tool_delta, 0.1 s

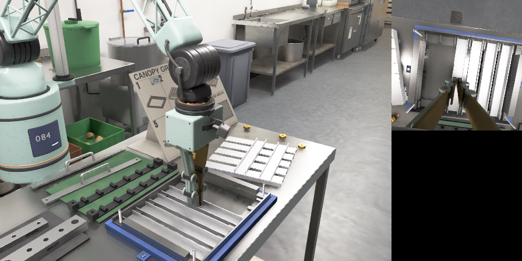R -4 522 756, 0 100 0, -60 0 -80, 7. Base. Camera 1422, 0 41 91, 100 0 0

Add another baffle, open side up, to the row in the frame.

R500500500500500500498 B500500500
